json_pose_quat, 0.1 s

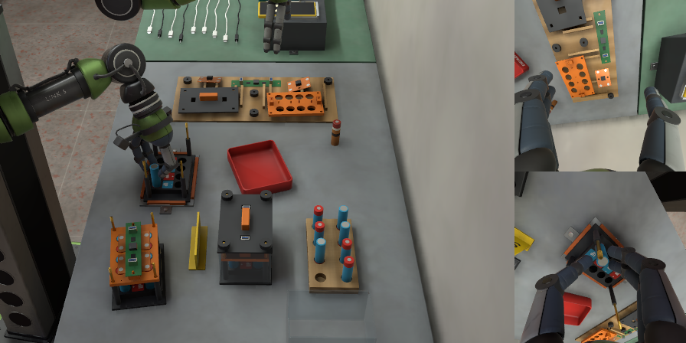R 312 -75 77, -7 4 -100, -86 50 9, 22, tips 0 -20 145, 12 19 146, -12 19 146. L 502 335 173, 0 0 -100, 9 100 0, 126, tips 0 75 145, 12 -74 147, -12 -74 147. Base. Camera 705 -1015 1004, -14 71 -69, 98 19 0
{"right": {"position": [0.312, -0.075, 0.077], "rotation": [0.021, 0.497, -0.866, -0.037], "gripper": 0.022, "thumb": [0.000, -0.020, 0.145], "index": [0.012, 0.019, 0.146], "middle": [-0.012, 0.019, 0.146]}, "left": {"position": [0.502, 0.335, 0.173], "rotation": [0.000, 0.043, 0.999, -0.001], "gripper": 0.126, "thumb": [0.000, 0.075, 0.145], "index": [0.012, -0.074, 0.147], "middle": [-0.012, -0.074, 0.147]}, "base": [0.000, 0.000, 0.000]}

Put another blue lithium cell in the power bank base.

{"right": {"position": [0.314, -0.075, 0.100], "gripper": 0.021, "index": [0.012, 0.018, 0.146], "middle": [-0.012, 0.018, 0.146]}}
